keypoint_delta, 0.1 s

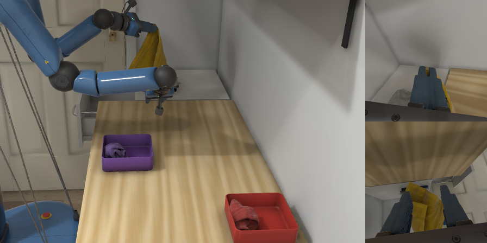R -80 646 1551, -19 64 74, -97 0 -25, 45. L -105 454 1829, 80 26 54, 40 44 -81, 3. Base. Camera 1590, 1 43 90, 100 -3 0

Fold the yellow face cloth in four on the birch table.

L500500500498498503501502496 B500500500
